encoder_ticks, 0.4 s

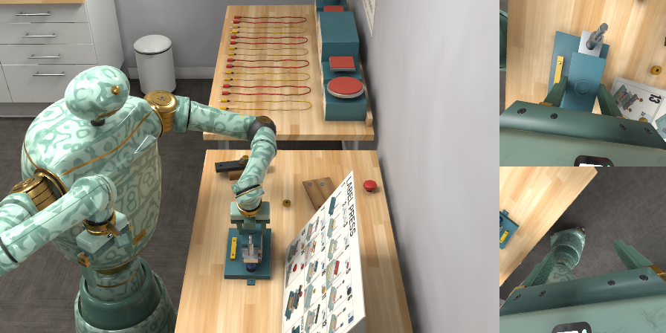R joints 126 64 -85 124 -115 137 -167, 360 -278 1143, 0 0 -100, 0 -100 0, 110. L joints 81 37 -81 108 130 -138 64, 429 191 905, -12 24 -96, 86 51 1, 55. Torso joints 300. Base. Camera 1171 -887 2147, -45 65 -61, 84 55 -3
3477,2780,1082,3457,745,3601,144,110,2969,2463,1122,3279,3529,483,2772,55,300,0,0,2048

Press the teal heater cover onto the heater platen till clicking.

3476,2778,1081,3454,744,3601,144,110,2939,2464,1130,3272,3493,493,2753,45,300,0,0,2048
